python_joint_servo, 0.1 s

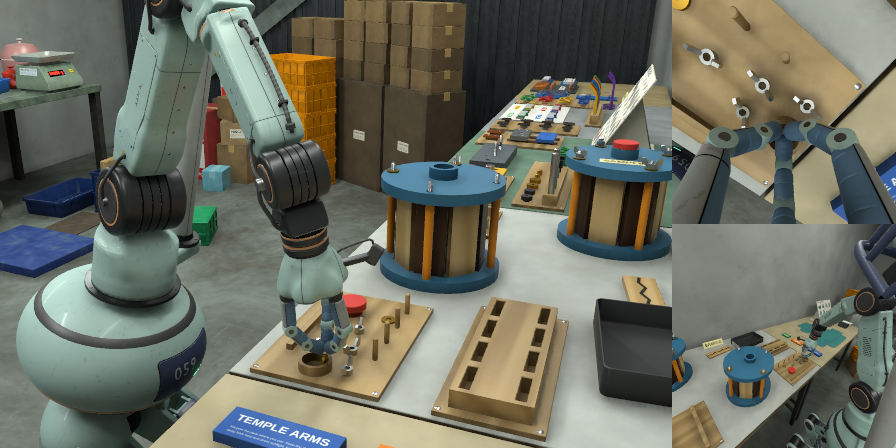R joints 27 6 119 22 45 39, 366 -138 45, 11 14 -98, 15 -98 -13, 2, tips 0 -10 145, 8 4 143, -7 4 144. Torso joints 121. Base. Camera 698 -905 516, -36 87 -33, 92 38 0
arm.servo_j([0.474, 0.103, 2.078, 0.392, 0.780, 0.683])
arm.gripper.move(0.002)
arm.move_thumb(0.000, -0.010, 0.145)
arm.move_index(0.008, 0.004, 0.143)
arm.move_middle(-0.007, 0.004, 0.144)
torso.move(0.121)
base.move(0.000, 0.000, 0.000)

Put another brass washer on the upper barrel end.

arm.servo_j([0.475, 0.111, 2.085, 0.405, 0.764, 0.668])
arm.gripper.move(0.013)
arm.move_thumb(0.000, -0.015, 0.147)
arm.move_index(0.012, 0.007, 0.147)
arm.move_middle(-0.013, 0.007, 0.147)
